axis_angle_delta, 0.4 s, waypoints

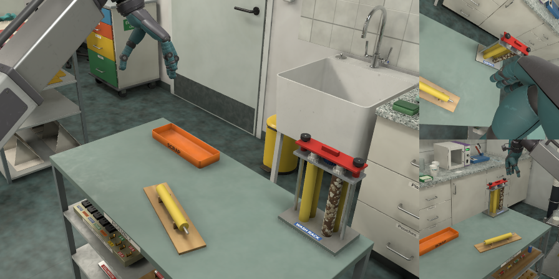R 653 -40 473, -30 1 -96, 74 -63 -24, 93, tips 15 -10 122, 21 103 119, 4 105 123, -13 105 119, -28 101 98. Base. Camera -32 -712 818, 71 51 -49, 59 -81 2

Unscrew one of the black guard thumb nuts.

position: 0.1 -0.1 0.0; rotation: 0.85 0.47 -0.23 0.1; thumb: 0.0 0.0 0.0
base: 5.6 -4.8 -11.3
